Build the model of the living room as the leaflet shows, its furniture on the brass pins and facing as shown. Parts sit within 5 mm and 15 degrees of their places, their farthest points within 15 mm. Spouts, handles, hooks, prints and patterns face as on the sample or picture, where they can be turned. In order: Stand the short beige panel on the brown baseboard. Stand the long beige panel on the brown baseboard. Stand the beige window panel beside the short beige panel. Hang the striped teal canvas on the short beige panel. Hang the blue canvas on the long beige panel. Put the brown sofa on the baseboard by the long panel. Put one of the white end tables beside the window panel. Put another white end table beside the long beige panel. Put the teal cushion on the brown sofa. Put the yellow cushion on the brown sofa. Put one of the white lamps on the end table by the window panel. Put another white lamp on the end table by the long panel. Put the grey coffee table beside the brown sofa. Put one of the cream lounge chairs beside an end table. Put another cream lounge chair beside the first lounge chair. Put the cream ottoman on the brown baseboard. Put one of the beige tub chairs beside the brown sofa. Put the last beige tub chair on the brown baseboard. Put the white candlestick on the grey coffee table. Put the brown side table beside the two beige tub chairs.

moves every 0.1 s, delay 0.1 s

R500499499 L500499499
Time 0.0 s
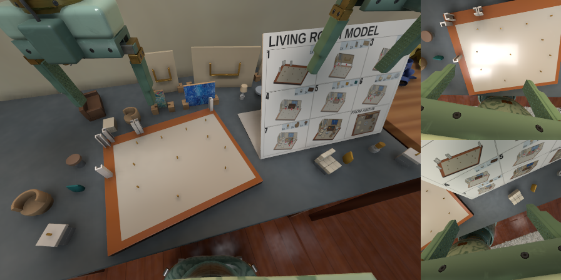C553 R557533312500600500600500504110e614501273 L458542303500600501600500504110e392497275 E498554

R500498499 L500498499
R500494498e500494498 L500494499e501492496
R500489498e499488496 L500489498e502484493
R500483498501500500500e498482494 L500483497501500500500e502478491
R500479498e497478493 L500479498e503476491
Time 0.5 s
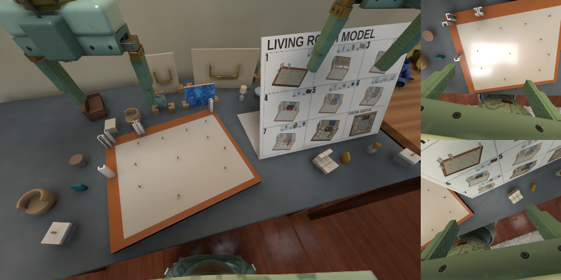C554 R556533313500600500600500504110e613501274 L458542304500600501600500504110e393497275 E498554

R500475499e496474492 L500475499e504473490
R500473499e495473492 L500473499e505472490
R500474499e496473492 L500474499e504473491
R500476499e496471491 L500476499e504475492
R500478499e496470490 L500478499e503476493
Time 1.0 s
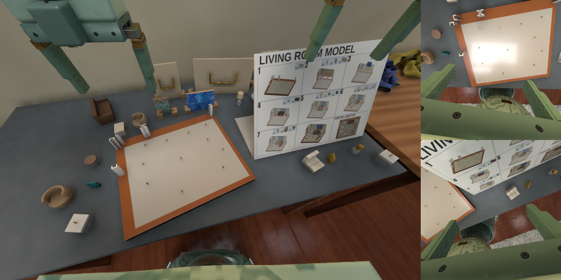C553 R556531319500600500600500504110e610498276 L458540310500600501600500504110e395493275 E498554

R500477500e495467488 L500478500e503476493
R500477499e494465487 L500478499e503477494
R500477499501500500500e494464486 L500478500e503477494
R501475497e495465486 L500478500e503476494
R501472494502500500500e497468486 L500478500e503476494
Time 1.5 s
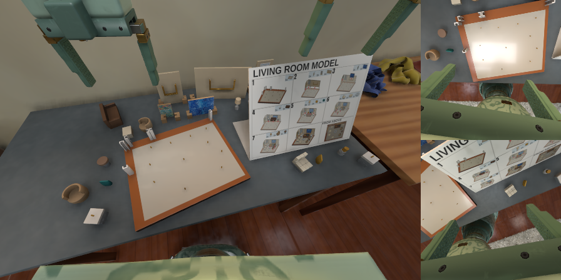C553 R556531324500600501600500504110e607492275 L458541316500600501600500504110e396493278 E498554

R501469493503500500500e499471487 L500476500e503476494
R500470493e500474489 L501478499e503477495
R500471492502500500500e500474490 L500479499e503477495
R500468492502500500500e500473489 L500477500e503476495
R500468492503500500500e501473489 L500476500e503476495
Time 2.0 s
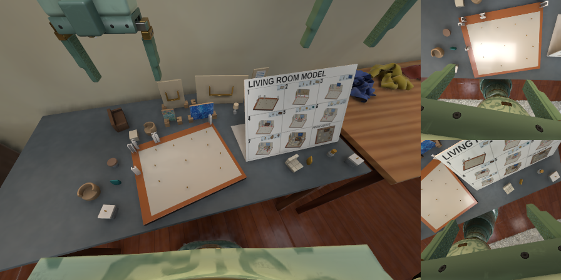C554 R556528326500600505600500504110e607489274 L458541321500600501600500504110e398493280 E498554

R500468492e500473489 L500476499e503476495
R501470492502500500500e500474490 L500477499e503477495
R500470493502500500500e500475490 L500477501e503477496
R500473494502500500500e501477492 L500480501e503478497
R500474494e501476492 L500480500e503478497
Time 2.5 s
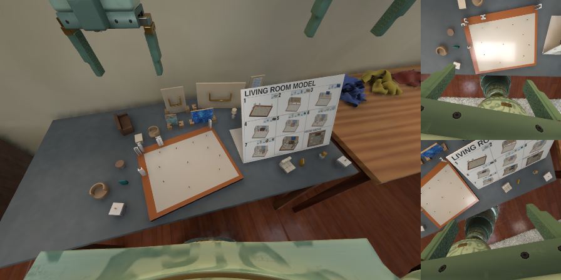C553 R556524326499600508600500504110e607489273 L458541325500600501600500504110e399494282 E498554

R500473494502500500500e501476492 L500479500e503478497
R500475494e501477493 L500480500500500500500e502479497
R500481495e502481495 L500486500e502482498
R500488497e501487497 L500491500e501487499
R500494499e501494498
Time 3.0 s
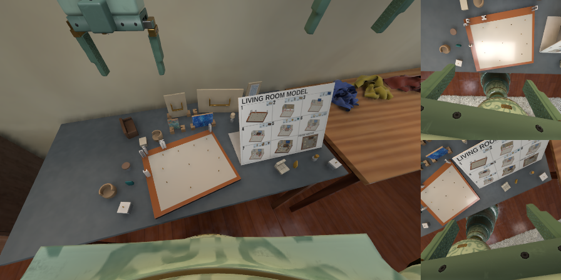C553 R556524327499599511600500504110e607489274 L458544329500600501600500504110e401494284 E498554

hold
R500499500
hold
hold
hold
R499499500501500501500 L500499500
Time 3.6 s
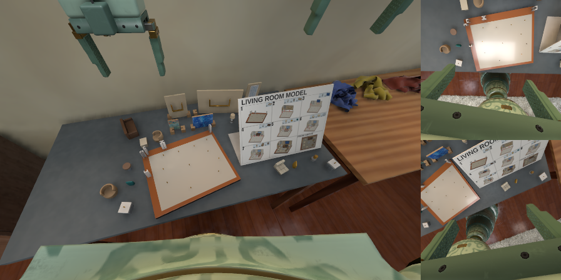C553 R556524327499599510600500504110e607488273 L458544329500600501600500504110e401493284 E498554

R497500500501501502500
R494502499500501504500
R489503499499502506500e501502501
R485504500499503509500e501503502
R480505499498504512500e503505503
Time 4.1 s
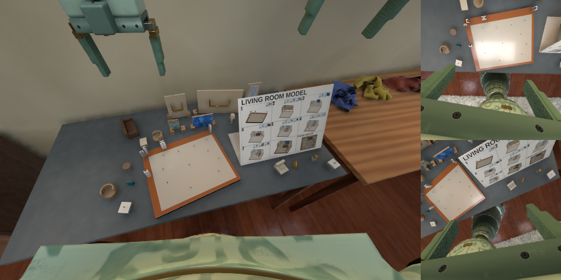C553 R553525327493599510600507502110e608489274 L458544329500600501600500504110e401493284 E498554

R475505499498505515500e504508504
R471504498496506518500e504508504
R467502497495508520500e505511505
R462499495493510523500e506512505
R460494494490513526500e507514505
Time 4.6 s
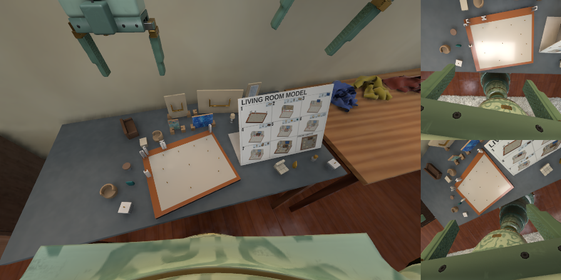C553 R536527326461592505591539487110e610494276 L458544329500600501600500504110e401493284 E498554

R458488494486515530500e508515505
R458482495482518532500e509517505
R459475496478520534500e509517504
R462468499473522535500e509518504
R468461504468523537500e510519503
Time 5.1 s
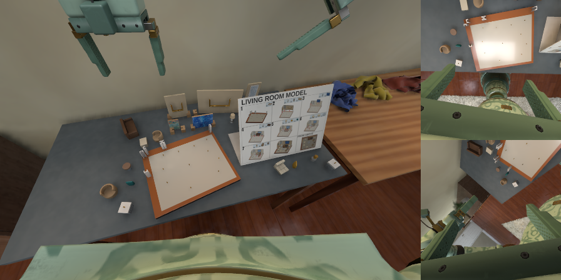C553 R517519324422563499554566448110e613500279 L458544329500600501600500504110e401493284 E498554

R477457510463524538500
R487456517458525538500
R497456526453525539500
R508461534449524540500
R519471542445524541500
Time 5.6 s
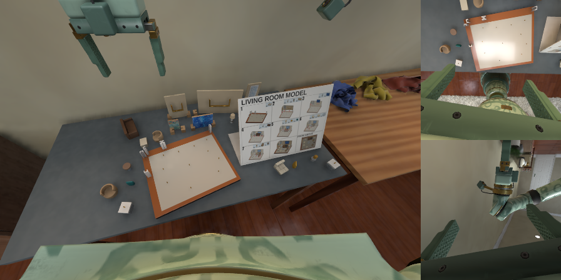C553 R509496335402501519482510402110e618512280 L458544329500600501600500504110e401493284 E498554

R530483548442523541500
R538498550442522540500
R544515550440523541500
R548532546440523540500
R549548538441523538500
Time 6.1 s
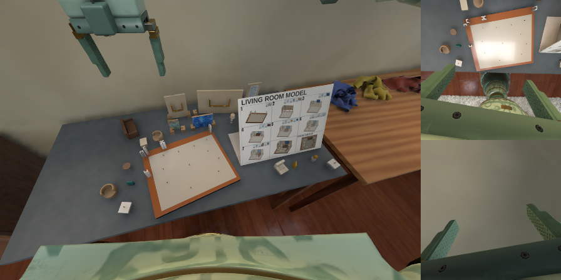C553 R526496358425483563479415451110e622520279 L458544329500600501600500504110e401493284 E498554

R549561528442524537500
R546571515444526534500e508516492
R543577501446527531500e506516492
R539579487448527527500e506515492
R535577475451527522500e506511491
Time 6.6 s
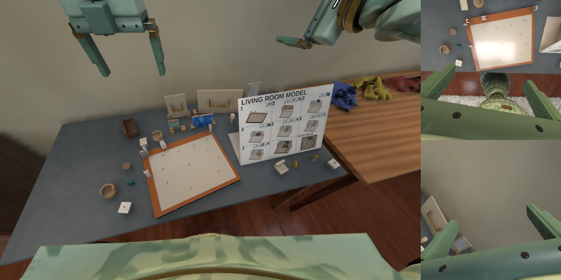C553 R550529367459527587538418543110e626529274 L458544329500600501600500504110e401493284 E498554

R531573464453527518500e506510491
R528565457457526514500e505509491
R525559451460525510500e505509491
R523550448463523506500e504508492
R521541447467521503500e504507492
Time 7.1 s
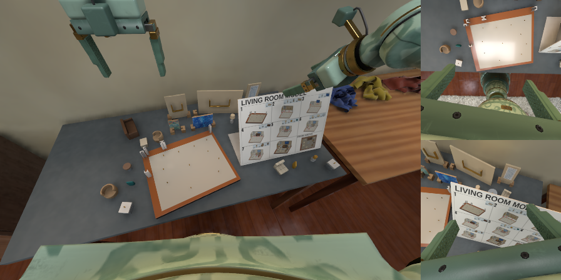C553 R565567345481582555581482556110e630536268 L458544329500600501600500504110e401493284 E498554

R519532450471519500500e503506494
R517525452474517498500e504505493
R516519457477514497500e502506496
R514514461480511497500e502504495
R513510466484509496500e501503496
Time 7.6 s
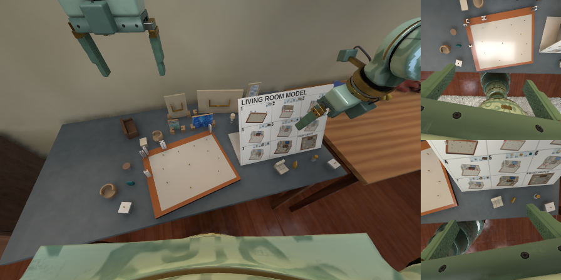C553 R574578323492597521593500536110e631537265 L457544329500600501600500504110e401493284 E498554

R511507471487508496500e502501495
R509505477489506496500e501501498
R507503482491504497500e501501498
R505502488494503498500e501501498
R503501492497502499500e499501500
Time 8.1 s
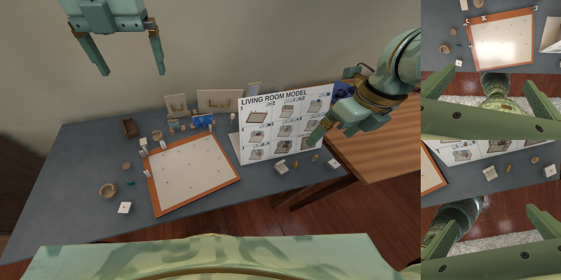C553 R579581311499600502597500525110e632538262 L458544329500600501600500504110e401493284 E498554

hold
hold
hold
hold
B500500501
R500500499500500500500 B501500506
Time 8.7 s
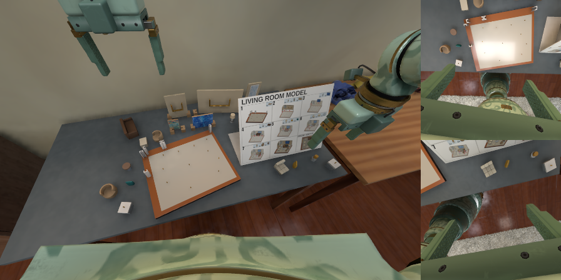C553 R579581310500600500597500524110e632538262 L458543329500600501600500504110e401493284 E498554

B502499514
B503498524
B505497534
B506496543
B507496550
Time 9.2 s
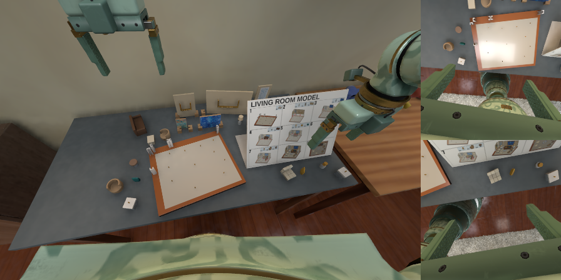C553 R579581309500600500597500524110e632538262 L458543329500600501600500504110e401493284 E498554

B508496558
B509495565
B510494571
B511494575
B511494581
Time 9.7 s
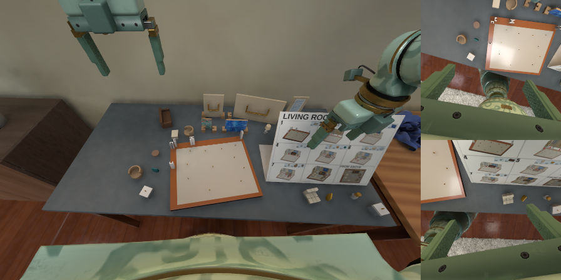C553 R579581309500600500597500524110e633538257 L458543329500600501600500504110e402493286 E498554

B511494582
B512494584
R500499499 B513494585
B512494585
B512494584
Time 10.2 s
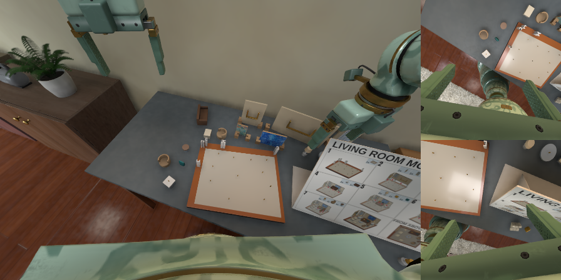C553 R579581309500600500597500524110e633538257 L458543329500600501600500504110e402493286 E498554

B511494580
B511494577
B510495572
B509495566
B508495561
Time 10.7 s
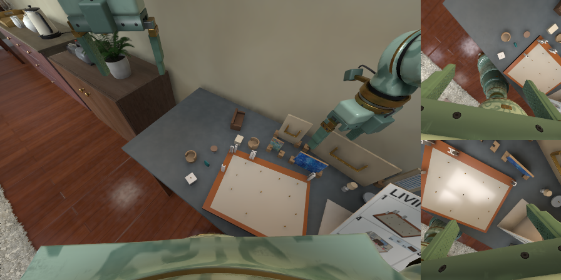C554 R579581309500600500597500524110e632538262 L458543329500600501600500504110e401493284 E498554

B507496553
B507497544
B505497536
B504498527
B502498519
